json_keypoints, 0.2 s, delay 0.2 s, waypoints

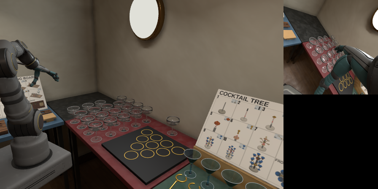R 272 205 1179, 0 0 -100, 100 0 0, 81, tips 11 -30 90, 18 109 91, 3 109 92. Base. Camera -270 -742 1447, 80 51 -31, 54 -84 2
{"arm": {"points": [272.2, 205.6, 1299.5, 222.1, 205.4, 1179.4, 322.7, 205.4, 1179.6], "thumb": [11.4, -30.1, 90.4], "index": [17.9, 109.2, 91.3], "middle": [3.3, 109.1, 92.2]}, "base": [0.0, 0.0, 0.000]}

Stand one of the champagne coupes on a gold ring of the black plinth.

{"arm": {"points": [271.2, 206.5, 1299.7, 221.0, 206.5, 1179.7, 321.6, 206.5, 1179.7], "thumb": [13.2, -31.5, 88.9], "index": [17.9, 109.1, 90.8], "middle": [3.3, 110.2, 91.3]}, "base": [2.9, -3.3, -0.019]}
